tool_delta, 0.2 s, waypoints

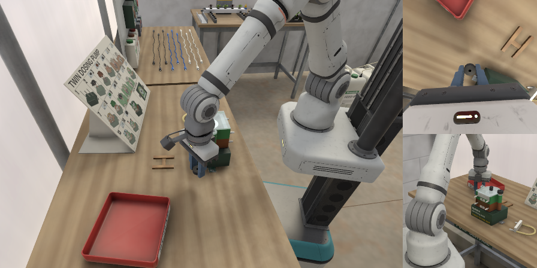R 4 506 445, 0 100 1, -62 -1 79, 27. Base. Camera 575, 2 64 77, 100 -3 0

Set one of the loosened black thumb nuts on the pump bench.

R501499530501500546491 B500500500
